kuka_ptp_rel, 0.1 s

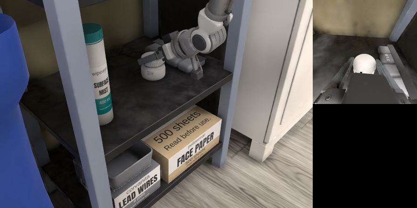R joints -21 70 -13 93 16 -37 9, 698 75 491, 84 -6 -55, -7 -100 0, 68. Torso joints 27. Camera 101 628 925, 58 -55 -60, -70 -72 -2

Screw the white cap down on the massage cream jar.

PTP_REL {A1 -3.46, A2 1.04, A3 -2.96, A4 -1.27, A5 8.37, A6 2.56, A7 -1.53}
GRIP(56.7)
